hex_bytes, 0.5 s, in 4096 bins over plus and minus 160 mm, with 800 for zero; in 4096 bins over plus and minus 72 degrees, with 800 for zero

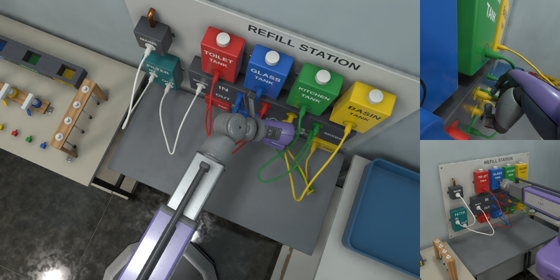R 218 974 300, 34 86 39, 91 -19 -38, 7, tips 17 29 104, 18 66 105, 6 36 87, -8 32 78, -18 32 70. Base. Camera 2017, -1 97 25, 100 1 0

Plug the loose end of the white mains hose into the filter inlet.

7F381282C800800800FB880483F7FA8127C37EC800800800800800800800800800800800800
